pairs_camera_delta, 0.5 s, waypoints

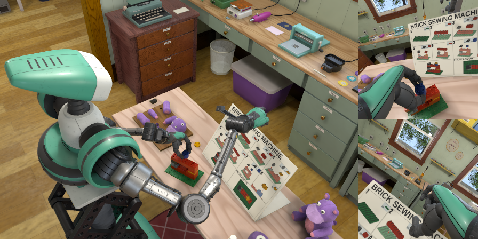R 311 16 1368, 24 40 89, 69 -71 14, 28, tips 16 17 107, 16 77 108, 6 44 74, -10 40 66, -21 39 59. L 25 146 1449, 35 80 48, -62 59 -52, 24, tips 15 -25 124, 24 -65 126, 6 -65 125, -10 -42 56, -22 -41 51. Base. Camera 1254, -1 -72 -69

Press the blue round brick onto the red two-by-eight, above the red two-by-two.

R: position x=+1 y=+1 z=+1 rotation rx=-0.3 ry=-0.4 rz=-0.1 grip=+1 thumb thumb_x=-1 thumb_y=+0 thumb_z=+0 index index_x=+0 index_y=+0 index_z=+0 middle middle_x=+0 middle_y=+0 middle_z=-1 ring ring_x=+0 ring_y=+0 ring_z=+0 little little_x=+0 little_y=+0 little_z=+0 | L: position x=+21 y=+18 z=+2 rotation rx=+0.4 ry=-3.9 rz=-3.0 grip=-14 thumb thumb_x=+2 thumb_y=-22 thumb_z=-6 index index_x=-2 index_y=+11 index_z=-4 middle middle_x=+0 middle_y=+9 middle_z=-4 ring ring_x=-1 ring_y=+0 ring_z=+0 little little_x=+0 little_y=+0 little_z=+0 | base forward=+0 left=+0 turn_left=+0.0
